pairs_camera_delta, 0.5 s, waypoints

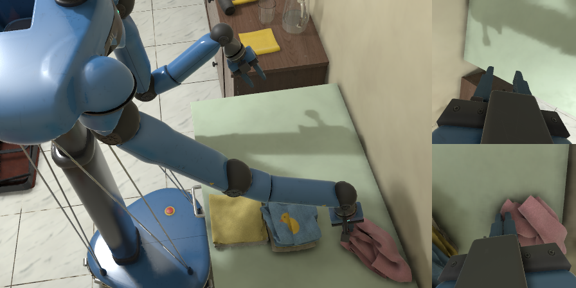R 419 263 1446, 29 54 79, 96 -19 -22, 6. L 144 -228 1603, 55 55 62, -82 48 31, 40. Base. Camera 2172, -5 -58 -81

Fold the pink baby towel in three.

R: position x=+0 y=-11 z=-15 rotation rx=+0.6 ry=+0.8 rz=-0.6 grip=-1 | L: position x=+1 y=+0 z=+0 | base forward=+0 left=+0 turn_left=+0.0
